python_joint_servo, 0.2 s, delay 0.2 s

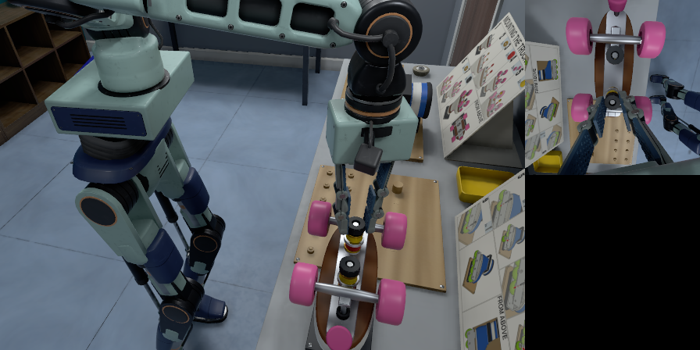R joints -106 -66 -104 87 -65 79 -96, 501 -300 252, 1 0 -100, -98 -22 0, 25. Torso joints 438. Base. Camera 462 -741 684, -17 76 -63, 98 18 -4
arm.servo_j([-1.847, -1.147, -1.813, 1.510, -1.126, 1.371, -1.675])
arm.gripper.move(0.025)
torso.move(0.438)
base.move(0.000, 0.000, 0.000)

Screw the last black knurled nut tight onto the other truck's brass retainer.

arm.servo_j([-1.878, -1.056, -1.931, 1.512, -1.015, 1.284, -0.821])
arm.gripper.move(0.000)
